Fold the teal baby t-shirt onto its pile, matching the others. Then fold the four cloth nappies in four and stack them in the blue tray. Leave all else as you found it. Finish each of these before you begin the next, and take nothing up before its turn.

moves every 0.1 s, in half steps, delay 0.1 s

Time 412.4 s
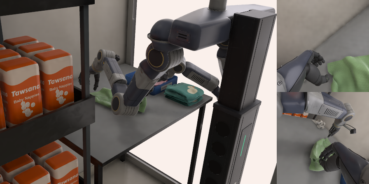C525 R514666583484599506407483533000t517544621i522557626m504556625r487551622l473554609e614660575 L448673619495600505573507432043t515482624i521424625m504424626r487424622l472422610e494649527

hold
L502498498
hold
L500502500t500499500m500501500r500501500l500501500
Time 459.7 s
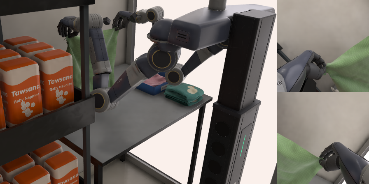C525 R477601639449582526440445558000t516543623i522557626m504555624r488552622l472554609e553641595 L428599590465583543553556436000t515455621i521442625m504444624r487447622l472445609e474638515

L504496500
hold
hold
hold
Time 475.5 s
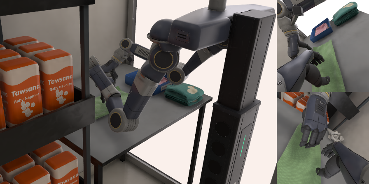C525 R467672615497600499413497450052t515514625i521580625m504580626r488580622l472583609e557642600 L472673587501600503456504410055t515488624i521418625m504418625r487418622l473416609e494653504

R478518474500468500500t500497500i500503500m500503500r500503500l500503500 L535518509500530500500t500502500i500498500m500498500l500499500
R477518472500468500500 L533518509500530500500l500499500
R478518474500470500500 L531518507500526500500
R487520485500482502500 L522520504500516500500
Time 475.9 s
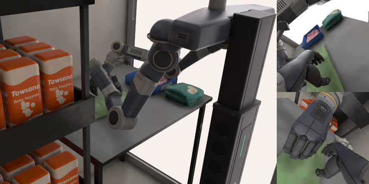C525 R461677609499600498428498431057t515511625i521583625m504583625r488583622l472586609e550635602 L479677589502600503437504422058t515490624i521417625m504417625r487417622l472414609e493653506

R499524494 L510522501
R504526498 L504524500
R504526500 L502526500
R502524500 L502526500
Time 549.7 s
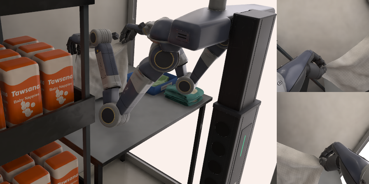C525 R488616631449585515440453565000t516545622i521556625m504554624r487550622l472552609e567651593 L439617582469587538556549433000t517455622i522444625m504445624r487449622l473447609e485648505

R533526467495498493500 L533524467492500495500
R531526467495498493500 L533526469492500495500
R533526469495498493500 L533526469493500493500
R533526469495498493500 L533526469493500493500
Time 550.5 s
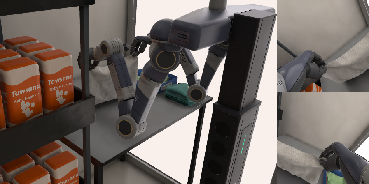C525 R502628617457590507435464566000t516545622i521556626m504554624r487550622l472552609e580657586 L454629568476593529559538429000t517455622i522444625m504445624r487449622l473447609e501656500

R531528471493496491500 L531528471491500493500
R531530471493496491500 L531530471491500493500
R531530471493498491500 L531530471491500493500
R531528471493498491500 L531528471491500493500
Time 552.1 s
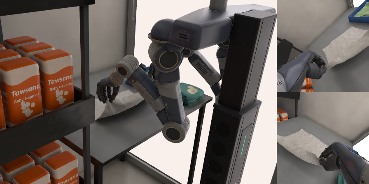C525 R526653594480597485424495565000t516545622i521556626m504554624r487550622l472552609e610660575 L478654545496600505564506423000t517454622i522444625m504445624r487449622l473447609e544659503

Rm500495498
hold
hold
R495496510504502502500l501499500 L493494511504500502500
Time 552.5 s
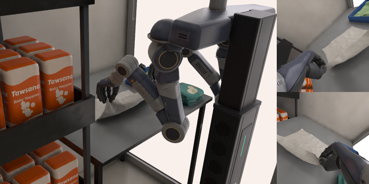C525 R526653594481597485424495565000t516545622i521556626m504554624r487550622l472552609e610660576 L478654545497600505564506423000t517454622i522444625m504445624r487449622l473447609e544659503

R488494521508504505500 L481490526507500507500
R486496525509506507500i499486495 L477490532509500507500
R484496525509508507500 L477492530509500507500
R484496525508506505500 L477496530509500507500
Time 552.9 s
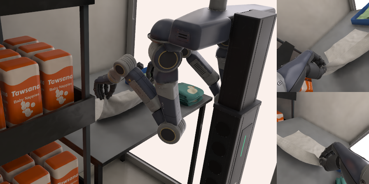C525 R523652598477597491427489567000t516545622i521556626m504554624r487550622l473551609e609660576 L473652550493599510563512423000t517454622i522444625m504445624r487449622l473447609e540659502

R483498526508506505500t502515493 L477496532509500509500
R483500526509506507500t502516493r500499500 L477498532509500507500
R483500526509504507500 L477500532507500507500
R483502526508504505500 L477500532507500507500
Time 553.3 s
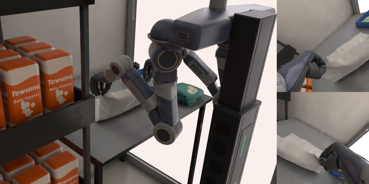C525 R518652605473596498430482569000t516545622i521555626m504553625r487549622l473551609e608660576 L467652558488598516562520424000t517455622i522444625m504445624r487449622l473447609e537660501

R481504528508506505500 L477504532507500507500
R479510528510506505500 L475510534507498507500
R479514528510504505500 L475512534508498505500
R479516530507504507500 L477514534506498505500
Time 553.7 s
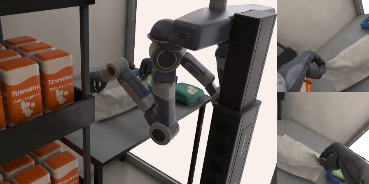C525 R513654611470595504434475571000t516545622i521556626m504553625r487549622l473551609e606660576 L461654565483596520562526426000t517455622i522444625m504445624r487449622l473447609e533660501

R479518530508504505500 L477516534506498505500
R479520530508504503500 L475518534506498505500
R477520530506504503500 L473522531504500504500
R477524530506502503500 L475526532504500504500
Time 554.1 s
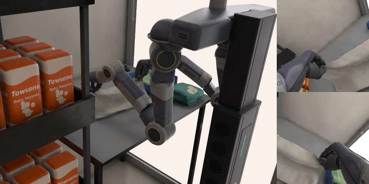C525 R508658618467594510436470571000t516545622i521556626m504553625r487549622l473551609e606661576 L455658573480595523562531428000t517455622i522444625m504445624r487449622l473447609e529661500

R475528530506502503500 L475530532504498502500
R475532530504504500500 L473534533504498502500
R477536532504504500500 L473540533504498502500
R477540532504504500500 L473546531
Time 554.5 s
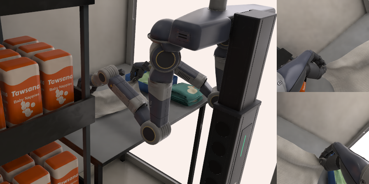C525 R502665625467593514438467571000t516545622i521556626m504553625r487549622l473551609e603661577 L449665581479594525562533429000t517455622i522444625m504445624r487449622l473447609e525661500

R477540528 L475544530502498502500e474498495
R486524517502502500500 L486526519
hold
R502498498
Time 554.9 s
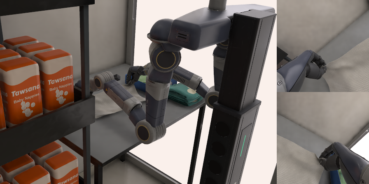C525 R498672630467593516439466572000t516545622i521556626m504553625r487549622l473551609e600661578 L444673586478594526562534430000t517455622i522444625m504445624r487449622l473447609e520660500

hold
hold
hold
R498508502496500496500 L498510504496500496500
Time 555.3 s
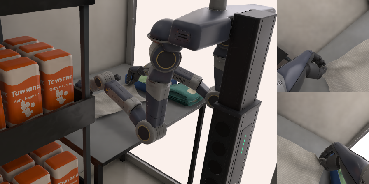C525 R498672630467593516439466572000t516545622i521556626m504553625r487549622l473551609e600661578 L444672586477594526562534430000t517455622i522444625m504445624r487449622l473447609e520660500

R495518506493500489500 L495518506491500493500
R495522508491502487500 L493522507489500491500
R495522506489502487500 L493522507489500489500
R495522506489502487500 L493522507487500491500
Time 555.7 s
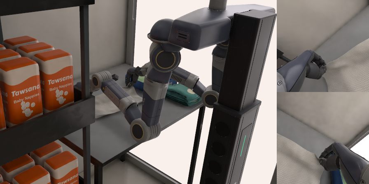C525 R497676631475596511438475574000t516545622i521556626m504553625r487549622l473551609e597661579 L443677587483597520564526428000t517455622i522444625m504445624r487449622l473447609e515660500

R497520506491500489500 L493520505487500491500
R500516504491500489500 L498514504489500491500
R502510502491500487500 L500510500489500491500
R502508498491498485500 L502508500489500491500
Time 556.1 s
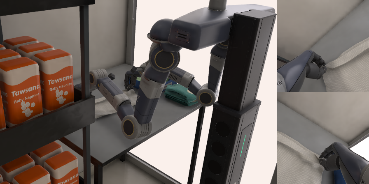C525 R496680632484599504436486576000t516545622i521556626m504553625r487549622l473551609e591660582 L442681588490599511566514426000t517454622i522444625m504445624r487449622l473447609e507658501

R502510498493498487500 L502508500489500489500
R500510500493500487500 L502510500489500489500
R500508500491500487500 L500508498489500491500
R498502502t501510496i500489496m500497499r500502500l499502500 L500502502t500493497i499508497m500502499r500498500l500499500
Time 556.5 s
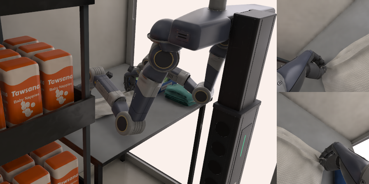C525 R497683632494600498435497576000t516545622i521556626m504553625r487549622l473551609e586659584 L442683588498600502566503425000t517454622i522444625m504445624r487449622l473447609e501656503

R497500506t500498500i500497498m500502500r500507500l499506500 L497500506t499504501i499501499m500498500r500494500l500494500
R495498506t499489502i500503499m500506500r500510500l500507500 L495498506t498511503i499497500m500495501r500492500l499491500
R495498508500500500500l500506500 L495496506t498513503i500496500m500495501r500492500l499492500
R493498507t499486502i499508500m500508501r500509500l500507500 L495498506t499513502i500494500m500493501r500493500l500493500
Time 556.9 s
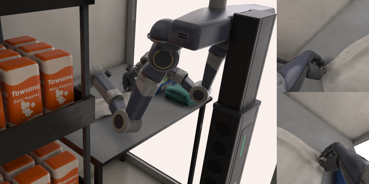C525 R496683633496600497434500575002t515540623i521556625m504557625r487556622l472557609e583658585 L441684589500600501566500425004t515461623i521442625m504442625r487443622l472440609e498655505

R493498507t500493501i500505501m500504501r500505500l500507500 L495498506t500506500i500496500m500497500
R495498508t500494500i500506500m500506500r500506500l500508500 L495498506t500505500i500495500m500495500r500494500l501495500
R495498508m500503500r500504500 L495498506i500497500m500497500r500496500
R493496505t500495500i500505500m500505500r500506500l500506500 L495498506t500505500i500495500m500495500r500495500l500495500
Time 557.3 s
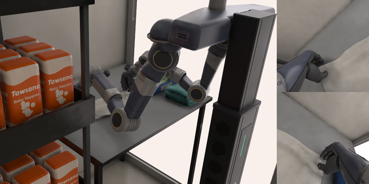C525 R494683635496600497434500575019t515530624i521564625m504564625r487564622l472566609e581658586 L440684590500600501566501425019t515470624i521436625m504436625r487436622l472434609e496654506

R493498505r500504500 L495496508t500503500i500497500
R495498508t500495500i500505500m500506500r500505500l500506500 L495496508t500506500i500495500m500495500r500495500l500494500
R495498508t500496500i500504500m500504500l500504500 L495498506t500504500i500496500
hold
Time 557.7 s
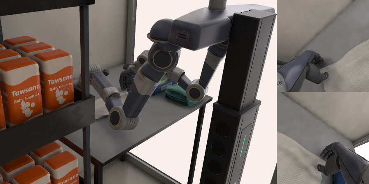C525 R492683636496600497434500575030t515525624i521569625m504569625r487570622l472572609e580657587 L438683592500600501566501425029t515475624i521431625m504431625r487430622l472428609e494653507

hold
hold
R500482500e488496497 L500482500
R500466502 L498466502
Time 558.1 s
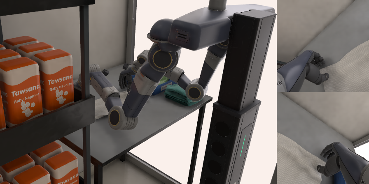C525 R492682637496600497434500575033t515523624i521571625m504571625r487571622l472574609e579657588 L438683592500600501566500425033t515477624i521429625m504429625r487429622l473426609e493653507

R498460502 L498460504
R498462502500498500500 L502462502500502500500
R498466498502486500500 L515466493500514500500
R499470490504472500500 L527470487502526502500e498500482
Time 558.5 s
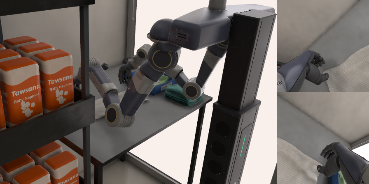C525 R491674637496600497433500574033t515523624i521571625m504571625r487571622l472574609e575655588 L438675593500600501565501424033t515477624i521429625m504429625r487429622l473426609e490651508

R499470486504468500500 L536474483502530502500
R499472486504468500500 L536474481502530500500
R499472488504466500500 L536474481502532500500
R497472490502466500500 L536474483502532500500
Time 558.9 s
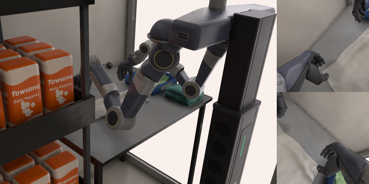C525 R490668634497600499417498556033t515523624i521571625m504571625r487571622l472574609e575655590 L445669589499600502546503411033t515477624i521429625m504429625r487429622l473426609e491652504

R497472490502468500500 L536474483502532500500
R499472486504468502500 L534474483502530500500
R499470486504468502500 L534474483502530500500
R499474488502470502500 L534476485502530500500
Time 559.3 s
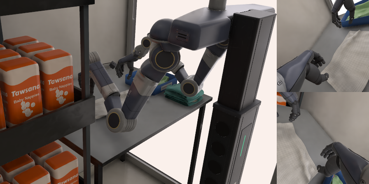C525 R490662632496600501406496533033t515523624i521571625m504571625r487571622l472574609e573654592 L452664586499600504524505403033t515477624i521429625m504429625r487429622l473426609e492652501

R501484494502482500500 L521484490502518500500
R502494498500494500500
hold
hold
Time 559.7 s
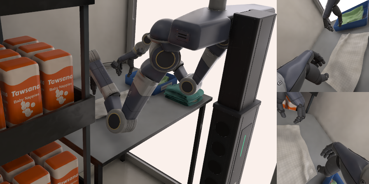C525 R489659631495600501403495522033t515523624i521571625m504571625r487571622l472574609e572653594 L456661584499600506513506401033t515477624i521429625m504429625r487429622l473426609e492652500

R493508489500486500500t500498500i500502500m500502500r500502500l500501500 L518506502500514500500t500502500i500499500m500498500r500498500l500499500
R484516480500474500500t500497500i500503500m500503500r500503500l500503500 L534514503500528500500t500503500i500497500m500496500r500497500l500497500
R480520476500468500500r500503500 L540518504500532500500r500497500
R478520476500468500500t500497500i500503500m500503500r500503500l500504500 L538518504498532500500t501503500i500497500m500497500r500497500l500497500
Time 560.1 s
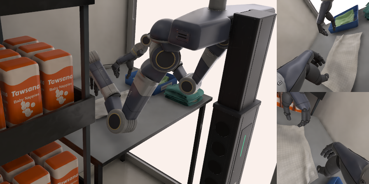C525 R487662628495600501401495509038t515521624i521573625m504573625r487573622l472575609e572653595 L460663585500600506499506400037t514479624i521427625m504427625r487427622l472425609e493652500

R480518476500468500500l500502500 L538518504498532500500i500498500l500498500
R480518476500468500500t500497500i500503500m500503500r500503500l500503500 L540518504500532502500t500504500i500497500m500497500r500497500l500497500
R480518476500468500500 L540518504500532500500t500503500e496498500
R480518476500468500500t500496500i500503500m500503500r500503500l500503500 L540518504500532500500t500504500i500497500m500497500r500497500l500497500e492496499
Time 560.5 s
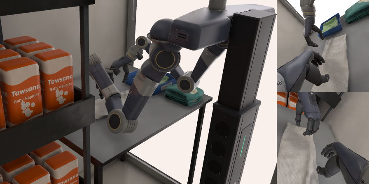C525 R482666623496600500401496485044t515518624i521576625m504576625r487576622l472579609e569651597 L468668586500600505475505403044t515482624i521424625m504424625r487423622l472421610e493653500

R480518476500468500500 L538518504500530500500t500502500
R482520476500470500500t501497500i500503500m500503500r500503500l500503500 L538518504500530500500t500503500i500497500m500497500r500497500l500497500
R482518476500470500500 L540518504498532500500
R480518476500468500500t500497500i500503500m500503500r500503500l500503500 L540516504498532500500t500503500i500497500m500497500r500497500l500497500
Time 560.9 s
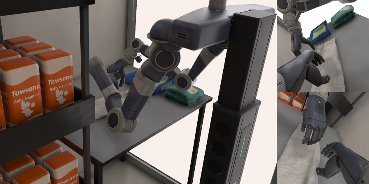C525 R477671618497600499408497462050t515514624i521579625m504579625r487580622l472582609e566649599 L476672587502600504453504412050t515486624i521421625m504421626r487420622l472418610e492652501

R480518476500468500500 L540516504500532500500
R480520476500468500500t500496500i500503500m500503500r500503500l500503500 L538518504500532500500t500503500i500497500m500497500r500497500l500497500
R480520476500468500500 L538518504500532500500
R482518478500470500500r500502500 L536518504500530502500
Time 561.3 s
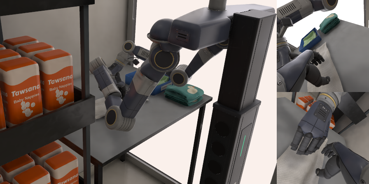C525 R472675612498600498420497440056t515511624i521582625m504582625r487583622l472585609e561645601 L485676588502600503433504426056t515488624i521418625m504417625r487417622l472415610e491651503

R489520487500482500500 L524520502500518500500
R498524496 L510524501
R504524498 L504526500500500500500
R504524498 L502524498
